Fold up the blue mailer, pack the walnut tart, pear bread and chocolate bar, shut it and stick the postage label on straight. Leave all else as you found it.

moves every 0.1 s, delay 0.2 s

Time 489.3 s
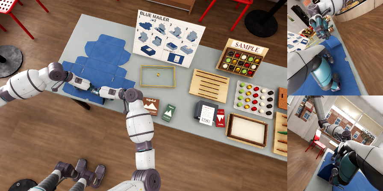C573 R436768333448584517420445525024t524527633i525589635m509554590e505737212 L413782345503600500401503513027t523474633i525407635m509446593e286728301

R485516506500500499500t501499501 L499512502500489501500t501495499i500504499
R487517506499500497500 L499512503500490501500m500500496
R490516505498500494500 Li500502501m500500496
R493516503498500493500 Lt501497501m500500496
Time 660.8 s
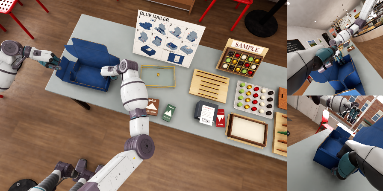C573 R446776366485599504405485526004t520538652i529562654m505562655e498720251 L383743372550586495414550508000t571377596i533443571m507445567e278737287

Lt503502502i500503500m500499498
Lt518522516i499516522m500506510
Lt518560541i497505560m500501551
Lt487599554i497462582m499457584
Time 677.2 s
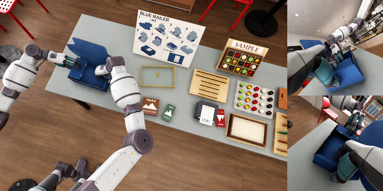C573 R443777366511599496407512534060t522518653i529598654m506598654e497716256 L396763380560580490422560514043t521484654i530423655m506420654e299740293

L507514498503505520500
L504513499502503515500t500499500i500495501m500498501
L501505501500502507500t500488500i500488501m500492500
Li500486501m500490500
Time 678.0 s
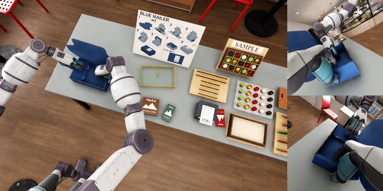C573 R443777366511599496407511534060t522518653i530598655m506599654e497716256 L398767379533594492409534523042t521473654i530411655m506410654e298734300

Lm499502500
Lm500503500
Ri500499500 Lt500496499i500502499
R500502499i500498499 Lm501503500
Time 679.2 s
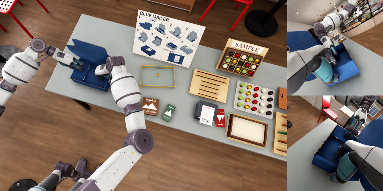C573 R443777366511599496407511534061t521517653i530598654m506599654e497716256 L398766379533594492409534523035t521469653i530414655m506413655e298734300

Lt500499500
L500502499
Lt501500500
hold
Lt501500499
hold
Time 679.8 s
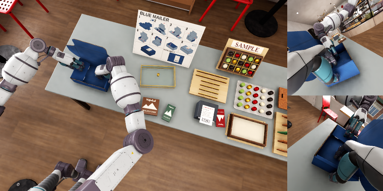C573 R443777366511599496407511534061t521517653i530598654m506599654e497716256 L398767379533594492409534523035t521469653i530414655m506414655e298734300

L500502499500500501500i500502500
Ri499500501 L502505500501501507500t500501500i500505500m500501500
L505509500503502514500t500502501i500505500
L507513502504505517500t500501501i500501500
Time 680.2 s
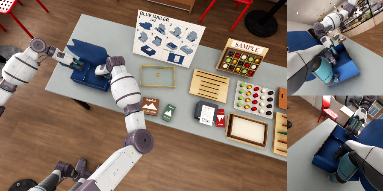C573 R443777366511599496407511534060t521517653i530598654m506599654e497716256 L398768379530595492408531524034t522470653i530416655m506414654e298733301

L506518505505506517500t500495499i500503499m500502499
L503519508504504515500t500494499
L501517509504502512500t500494499i500505499m500503500
L499511507t500496499m500502500
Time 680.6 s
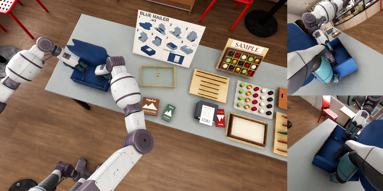C573 R443777366510599496407511534060t521517653i529598655m506599654e497716256 L399774380507600498405507531031t522468653i530418654m506416654e304728307

Ri501500499 L498504503500500501500t500496499i500504499m500502500
L497501502499500497500t500495499i500505499m500502499
L496501502499500496500t500495500i499506499
L496500501499500496500t500494499m500502499
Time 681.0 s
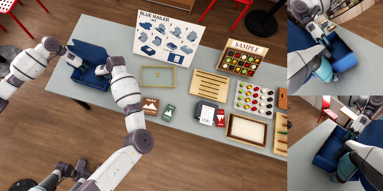C573 R443777366510599496407511534061t521517653i530598655m506599654e497716256 L399776382502600499405502532026t522465652i530419654m506418654e305727308

L497500501499500496500t500493499i499508499m500503500
L497500501499500496500t501491498i500509498m500504500
L497500501499500497500t501491498i500510497
L497500501499500497500t501489498i500511497m500505499
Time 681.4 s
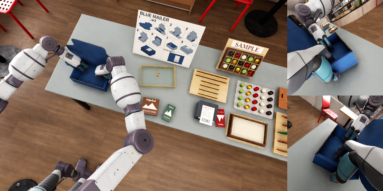C573 R443777366510599496407511534060t521517653i530598654m506599654e497716256 L398776383509600497406509532023t521463652i529420655m506419654e304728307

Rm500499500 L497500501499500496500t502488497i500512496m500505498
Lt502487497m500505498
Ri499501501 Lt502486496i500513496m500506498
hold
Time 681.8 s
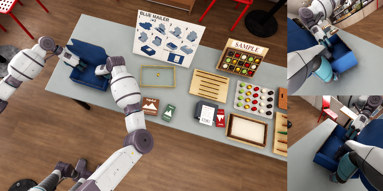C573 R443777366510599496407511534060t521517653i530598654m506598654e497716256 L397776383513599496406514532022t521463652i530421655m506420654e303729306

Lt502484496i499514496m500507498
Rm500501500
L500500500t502482495i499515496
L500499501
Lt503480494i500516495m501507497
hold
L500499500t503478493i500517494
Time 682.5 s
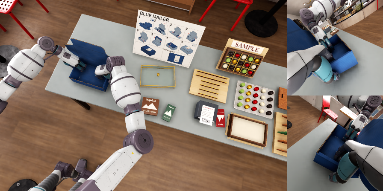C573 R443777366510599496407511534061t521517653i529598655m506599654e497716256 L397776383513599496406514532021t521463653i529422655m506420655e304728306

hold
hold
hold
Ri500501499
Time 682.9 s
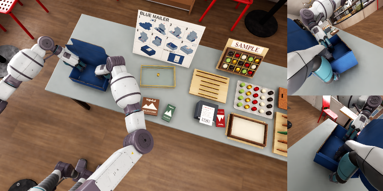C573 R443777366510599496407511534061t521517653i529598655m506599654e497716256 L397776383513599496406514532021t521463652i530422655m506421654e303728306

L500499500499500499500
L499498500498500496500
L498498500498500493500
L498498500498500493500
L498498500498501494500
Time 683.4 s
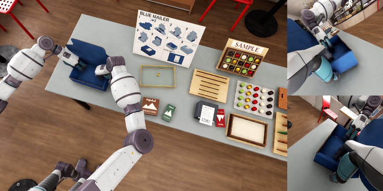C573 R443777366510599496407511534060t521517653i530598654m506598654e497716256 L396775383518598494407519531020t521462652i530422655m506421654e303729306

Ri501501501 L499498500499501496500
L498500501
L498500501
L497499501499500499500t502481494i500518493m500508497
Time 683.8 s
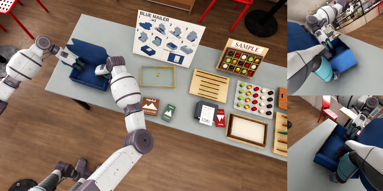C573 R443776366510599496407511534060t521517653i530597654m506598654e497716256 L396774383523597492408524532016t522459651i530423654m506422654e303730305

Ri500502500 L497499501
L497499501
L498499501500500499500
hold
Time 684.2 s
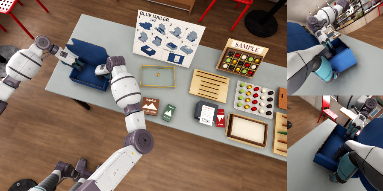C573 R443776366510599496407511534060t521517653i530598654m506599654e497716256 L395774383524597492408525531011t522456651i530425654m506425653e303730305

hold
Ri499502501
hold
hold
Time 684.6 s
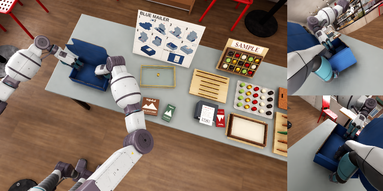C573 R443776366510599496407511534060t521517653i530598655m506599654e497716256 L395774384524597492409526531007t522455651i530428653m506427652e303730305

R502493499 L501501500500500501500t502484495i499514495m500505499
R503482499 L501502500500500502500
R503469500i500500499 L501502500501500503500
R502464500i500499499 L500502499501500503500t502483494i499515495m500505498
R501462499 L500503499501500503500
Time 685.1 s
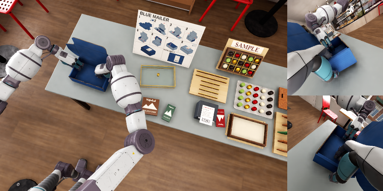C573 R444770366510599496407511534061t521517653i529600655m506599654e499713256 L395775384522597493408523531006t522455651i530429653m506428653e303729305

R499464498500500501500 L500503500501500503500
R495466496505499508500 L500503500t503481494m500505499
R489470493510498515500e514507479
R482477487512498519500
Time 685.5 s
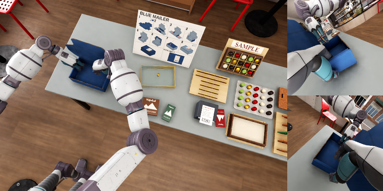C573 R443754366506600499406506534061t521517653i529599654m506599654e503710255 L395776384518598494407519532005t521455651i529430653m506428653e303729306

R475481485513498520500 Lt503481493i500515494m501506498
R472487485513497520500
R472489487512497519500
R482493491508499512500
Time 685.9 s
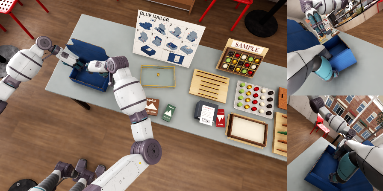C573 R432745361480596518408475529061t521517653i529599654m506599654e506718243 L395776383518598494407519532004t522454651i529430653m506428654e303729306

R493498496503500505500
hold
L500500500
hold
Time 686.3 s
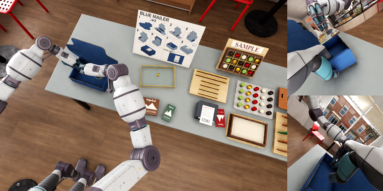C573 R427743359470592524410464526061t521517653i529599654m506599654e505723238 L395776384518598494407519532004t522454651i529430653m506428654e303729306

hold
hold
R499500499
hold
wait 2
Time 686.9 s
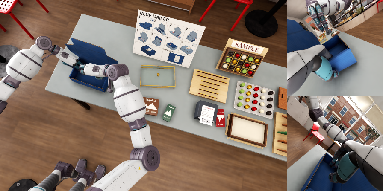C573 R427743359470592524410464526061t521517653i529599654m506599654e505723238 L395776384518598494407519532004t522454651i529430653m506428654e303729306

Rt505503501i501504500
Rt535519499i502520499m500515503
Rt561547485i505554486m500547500
Rt562572463i506566472m500572485
Rt529584446i506553469m501569472
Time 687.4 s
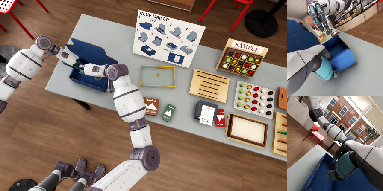C573 R427743359470592524410464526064t555534652i531622653m506616658e505723238 L395776384518598494407519532004t522454651i529430653m506428654e303729306

Rt491570450m501544473
Rt479541471i502512488
Rt490513490i500501498m500505495
Rt496501500i499481513m500489508
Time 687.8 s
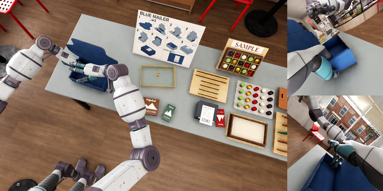C573 R427743359470592524411464526037t580623594i537675622m506686629e505723238 L395776384518598494407519532004t522454651i529430653m506428654e303729306

Rt503496503i497450518m500459519
Rt503495505i497439509m500433514
Rt507494503i497451497m500441501
Ri499474493m500462493
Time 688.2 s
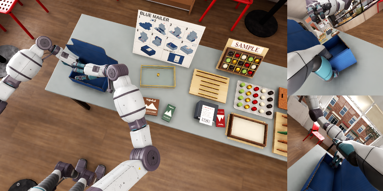C573 R427743359470592524410464526000t580622596i534619637m507633647e505723238 L395776384518598494407519532004t522454651i529430653m506428654e303729306

hold
Rt501499501i500494497m500491496
Rt500499501
R494503501500500501500t500499501i499486493m500484492
